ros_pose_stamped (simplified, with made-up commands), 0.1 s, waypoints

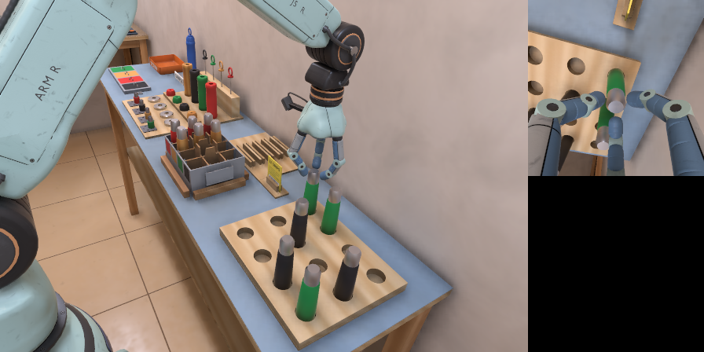R 483 -165 112, 0 0 -100, 79 -61 0, 29, tips 0 -23 146, 19 11 147, -20 11 146. Base. Camera -93 -438 518, 68 47 -57, 60 -80 5
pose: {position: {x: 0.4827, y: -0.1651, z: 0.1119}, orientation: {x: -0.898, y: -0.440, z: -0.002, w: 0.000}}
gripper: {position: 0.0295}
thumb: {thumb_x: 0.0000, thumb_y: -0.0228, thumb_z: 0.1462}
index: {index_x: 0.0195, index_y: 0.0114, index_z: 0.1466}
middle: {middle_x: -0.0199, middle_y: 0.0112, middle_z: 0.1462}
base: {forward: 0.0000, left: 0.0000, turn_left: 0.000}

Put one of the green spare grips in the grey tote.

pose: {position: {x: 0.4828, y: -0.1652, z: 0.0976}, orientation: {x: -0.898, y: -0.440, z: -0.002, w: 0.000}}
gripper: {position: 0.0062}
thumb: {thumb_x: 0.0000, thumb_y: -0.0167, thumb_z: 0.1462}
index: {index_x: 0.0127, index_y: 0.0071, index_z: 0.1467}
middle: {middle_x: -0.0141, middle_y: 0.0082, middle_z: 0.1463}
base: {forward: 0.0005, left: 0.0005, turn_left: 0.000}
